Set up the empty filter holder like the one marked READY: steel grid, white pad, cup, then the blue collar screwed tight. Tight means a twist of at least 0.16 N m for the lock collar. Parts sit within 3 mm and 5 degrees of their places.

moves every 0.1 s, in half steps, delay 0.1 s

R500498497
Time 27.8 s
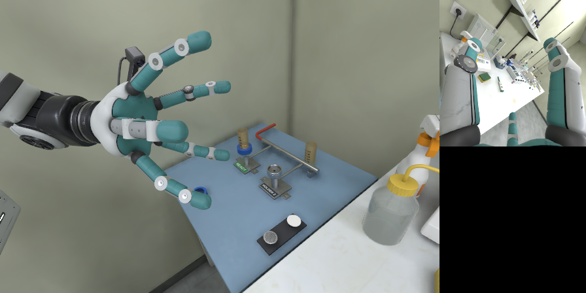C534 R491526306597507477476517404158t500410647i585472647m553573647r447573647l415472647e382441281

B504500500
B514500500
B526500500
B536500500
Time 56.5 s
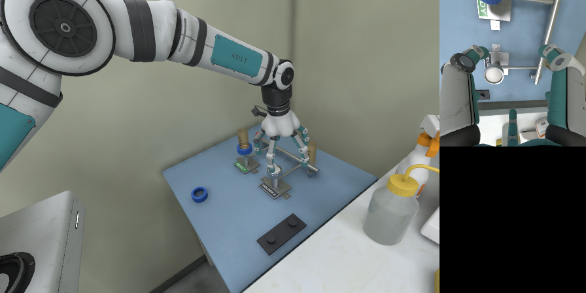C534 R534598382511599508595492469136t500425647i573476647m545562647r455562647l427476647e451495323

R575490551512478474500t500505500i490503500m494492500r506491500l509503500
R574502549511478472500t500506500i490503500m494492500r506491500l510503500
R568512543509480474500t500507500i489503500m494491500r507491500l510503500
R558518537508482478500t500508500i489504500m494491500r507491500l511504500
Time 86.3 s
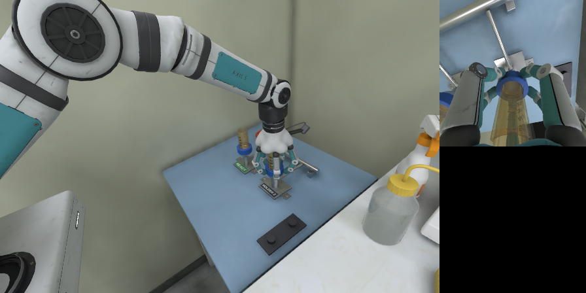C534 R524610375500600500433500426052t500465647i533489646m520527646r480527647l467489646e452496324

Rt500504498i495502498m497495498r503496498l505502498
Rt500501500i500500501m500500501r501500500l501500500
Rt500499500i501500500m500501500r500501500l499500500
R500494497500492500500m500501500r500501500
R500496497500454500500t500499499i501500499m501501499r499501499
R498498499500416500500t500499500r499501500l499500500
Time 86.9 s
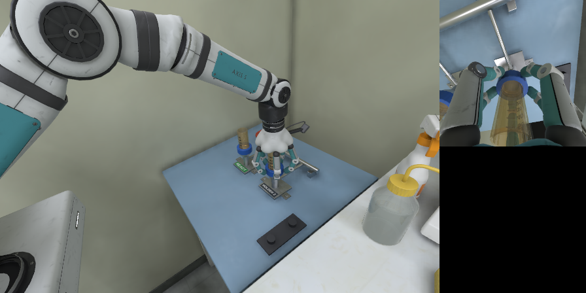C534 R525609375500600500438500421056t500463647i534489647m520529647r479529647l465488647e452496324

R497498497500398500500t500496500i504498500m503503500r497503500l496499500
R498498496500396500500r498503500
R500498497500396500500i503499500m502503500r498503500l498499500
R500498497500396500500
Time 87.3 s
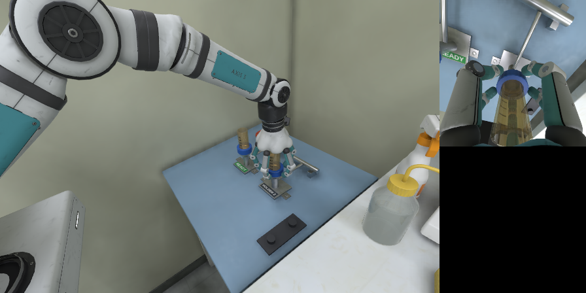C534 R524609375500600499509499400063t500460647i537488647m523531647r476532647l462487647e451496324

R500498497500396500500
R500498497500394500500
R498498499500394500500
R497498497500396500500l499501500
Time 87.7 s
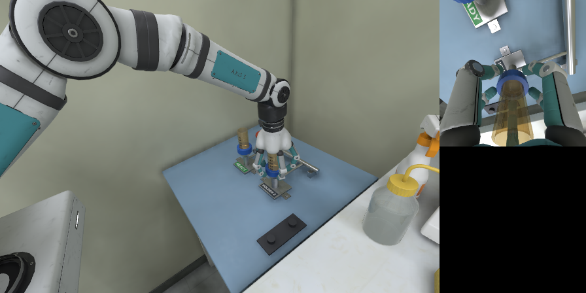C534 R524609375501600499583499445065t500459647i538488646m524532646r476533647l462487647e451496324

R498498496500396500500
R500496497500396500500
R500496497500396500500
R500498497500396500500
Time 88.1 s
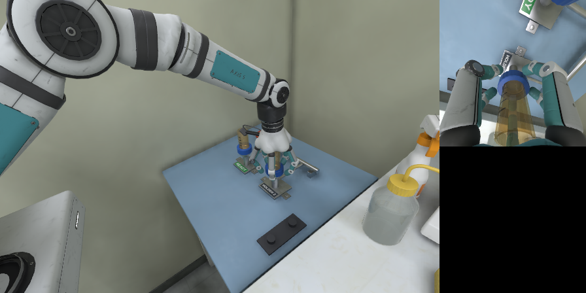C534 R524609375501600500599499510065t500459647i538488646m524532646r476533647l461488647e451496324

R500498497500396500500
R500498497500396500500
R500498497500394500500
R498498499500394500500
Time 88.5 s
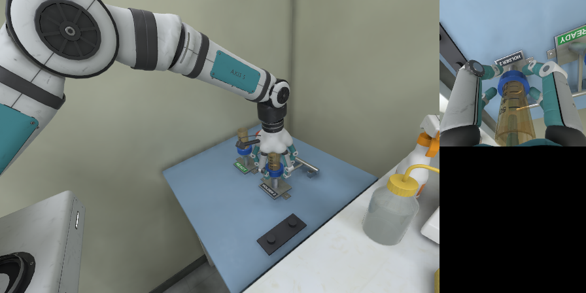C534 R524609375501600500563499578065t500459647i538488646m524532646r476533647l461488647e451496324

R498496499500396500500
R498496499500396500500
R500498497500396500500
R500498497500402500500t500502500i499500500m499499500r501499500l502500500
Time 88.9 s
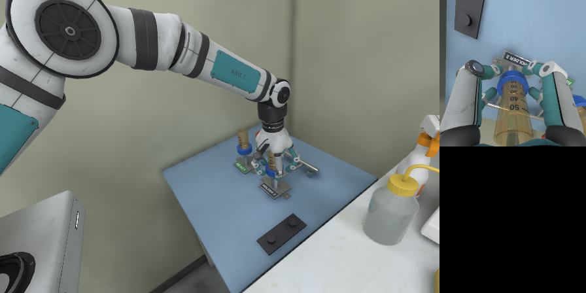C534 R524609375500600501479499598065t500459647i538488646m524532646r476533647l461488647e451496324

R498498496500438500500t500505500i495501500m497496500r503496500l505501500
R498498496500478500500t500508500i492502500m495493500r505493500l508502500
Rt500510500i490503500m494492500r507491500l510503500
Rt500511500i489504500m499499500r501499500l511503500
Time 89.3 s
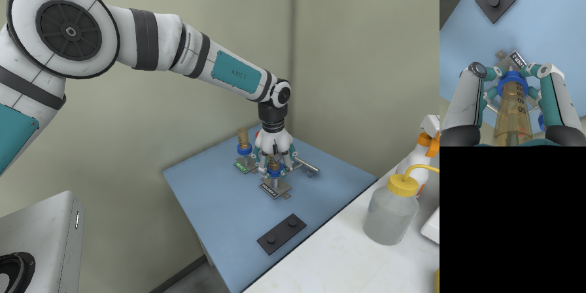C534 R524609375500600501453499588055t500465647i533489647m521529647r478529647l466489647e451496323

Rt500502499i498501499m497497498r503497498l503501498
Rt500504497i493502496m494492496r506492496l508503496
R498500499500508500500t500506495i490503494m491488494r509487494l511503494
R498498499500544500500m492489495r508489495
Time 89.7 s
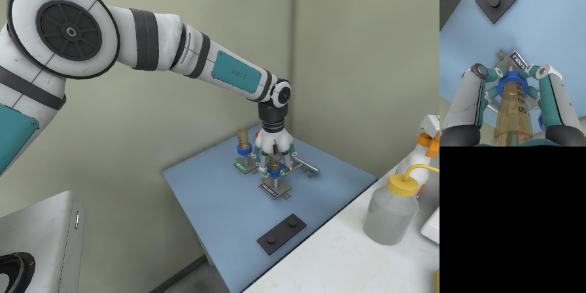C534 R524609375500600500454500589054t500467647i532489647m521529647r479529647l467490647e451496324

R498498499500582500500t500507497i491504496m492490496r507490496
R500496497500600500500t500507498m492491496
R500496497500604500500
R500496497500606500500
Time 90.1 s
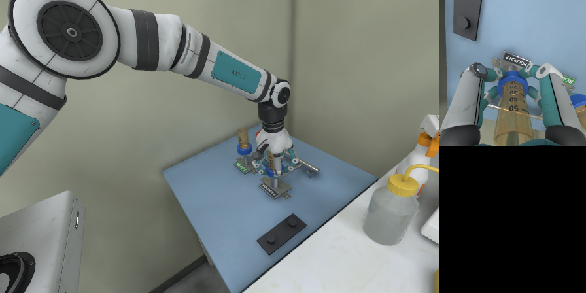C534 R524609375500600500512500599053t500467646i532489646m521528646r479528646l468489646e451496324

R500496497501604498500
R500496497501604498500
R500496497500604500500
R500496497500604500500
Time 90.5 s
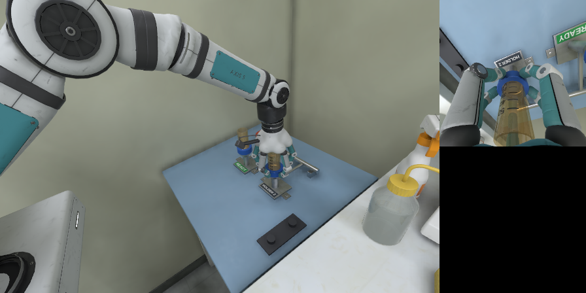C534 R524609375501600500579499561053t500467646i532489646m521528646r480528646l468489646e451496324

R501496496500604500500
R501496496500606500500
R501496496500606500500
R500496494500604500500
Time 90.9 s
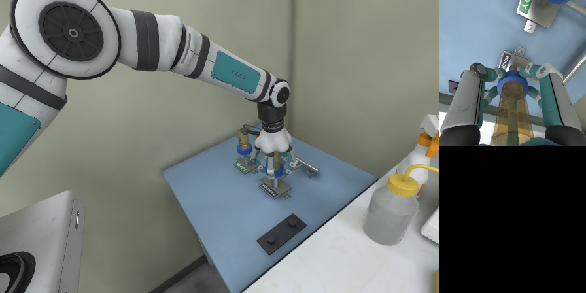C534 R524609375500600499597500477053t500466646i532489646m521528646r480528646l468489646e451496324

R500494494500604500500
R500494494500604500500
R500494494500598500500i490506496m490492496r505491496
R500494494500562500500
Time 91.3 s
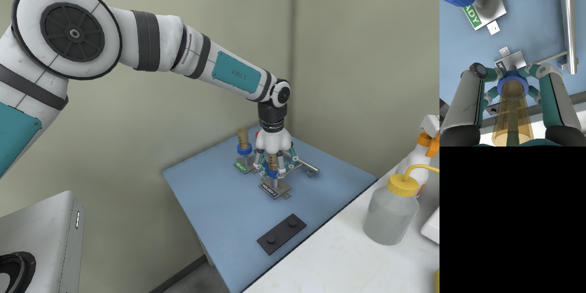C534 R524609375500600499562500421053t500466646i532487646m522527646r481529646l467490646e452496324

Ri491509496m489494496r502489496l510501496
Rt500508497i492512496r501488497l511498497
hold
R500494494500510500500i492513496m489495497r500488497l512496497
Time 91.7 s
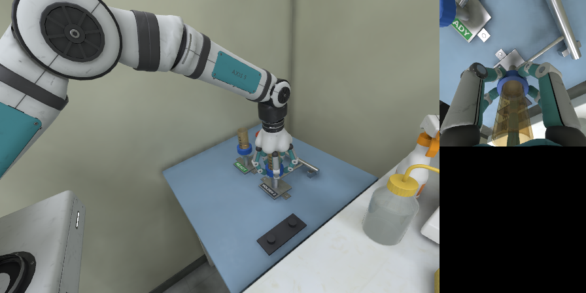C534 R524609375500600500547500412053t500466647i532487646m522527646r482529646l467492646e452496324

R498496496500546500500i491509496l512497496
R498496496500580500500
R498496496500564500500i490506496m490496497r500489497l513496496
R498498496500528500500
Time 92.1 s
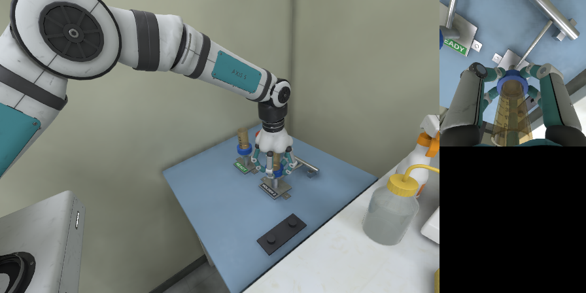C534 R524609375500600500513500401052t500465647i533489646m521527646r480527646l467490646e452496324

hold
hold
Rt500507497i492506497m493495497r502493497l508499497
Rt500503499i497502499m497498499r501497499l503499499
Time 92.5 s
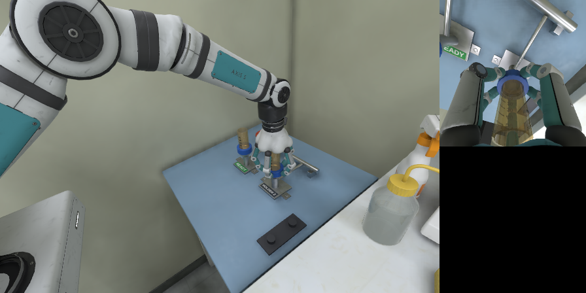C534 R524609375500600500509500400052t500465647i533489646m520528646r480527646l468490646e452496324

R500498497500502500500t500499500i501500500m501500500r500501500l499500500
R500494497m500501500
R500480497m500501500r499501500
R500458497t500499500i501500500m500501500l500499500
R500432497t500498500i502499500m502502500r498502500l498499500
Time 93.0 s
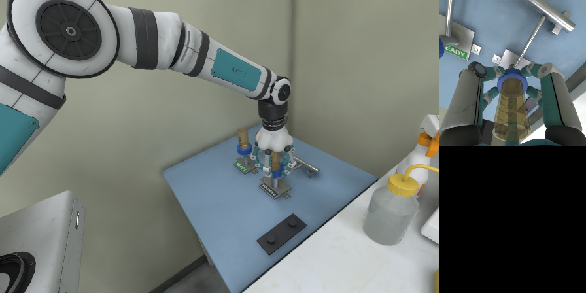C534 R524607375500600499508499400056t500463647i535489646m521529647r479528647l466490647e451496324

R498414496t500494500i506498500m504505500r496505500l494498500
R494404495501500498500i505499500r497505500l494498500
R488404490504500495500i503499500m502504500r498504500
R473418479509500487500
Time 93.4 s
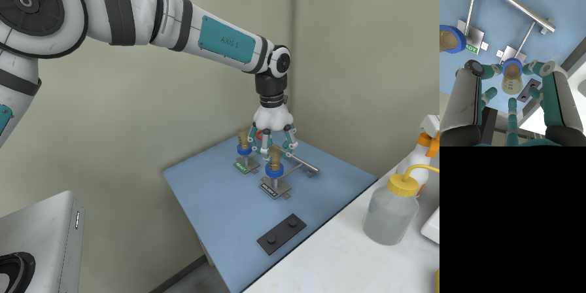C534 R524588375501600500508500400067t500458647i540487647m524533647r476533647l461488647e447488320

R458434469514500478500
R446446461518500473500
R445452460521500473500
R451458462519500475500
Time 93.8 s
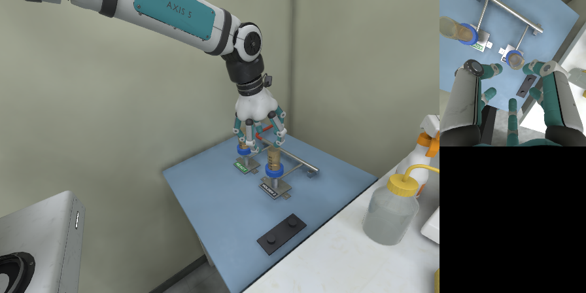C534 R515574369518598512509510401069t500457647i540487647m525534647r475534647l460487647e431472309

R456462465517500478500
R465472473512500484500
R476482482508500488500
R489490491
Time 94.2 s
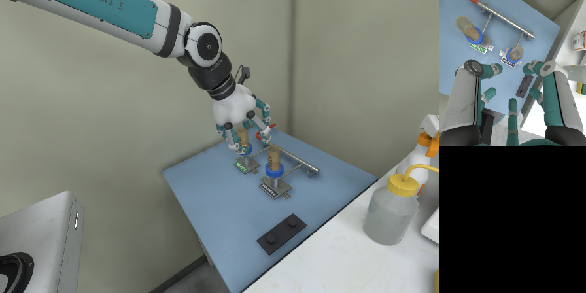C534 R507567363533592523511520403069t500457647i540487647m525534647r475534647l460487647e414462297

hold
R500498497
hold
hold
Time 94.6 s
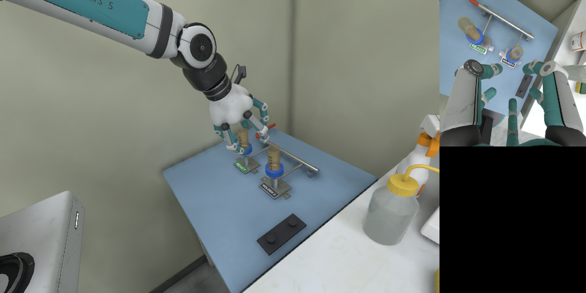C534 R506566362534591523511521403069t500457647i540487647m525534647r475534647l460487647e411461296

hold
hold
hold
hold
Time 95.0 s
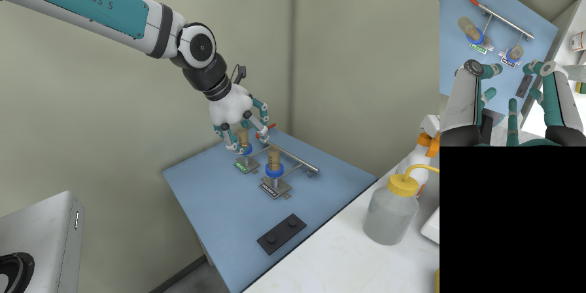C534 R506566362534591523511521403069t500457647i540487647m525534647r475534647l460487647e411461296

hold
hold
hold
hold
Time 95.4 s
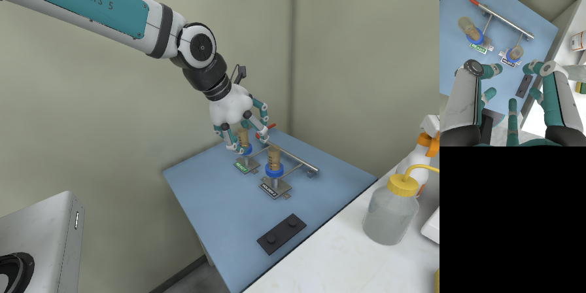C534 R506566362534591523511521403069t500457647i540487647m525534647r475534647l460487647e411461296

done
